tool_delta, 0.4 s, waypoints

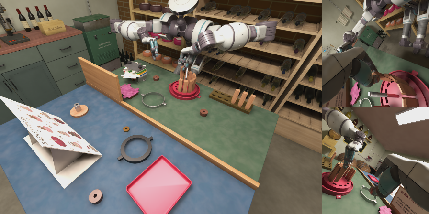R -34 465 1041, 23 71 -67, 22 -71 -67, 24, tips 21 27 153, 22 89 154, 8 54 93. L 153 506 957, -28 96 -7, 47 7 -88, 0, tips 21 -43 152, 25 -69 154, 8 -56 78. Base. Camera 660, 1 67 74, 100 -1 0

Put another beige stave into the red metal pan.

R500500500500500500499t500500500i500500500m500500500 L505501519500500500500t502483494i503516493m500500500 B500500500
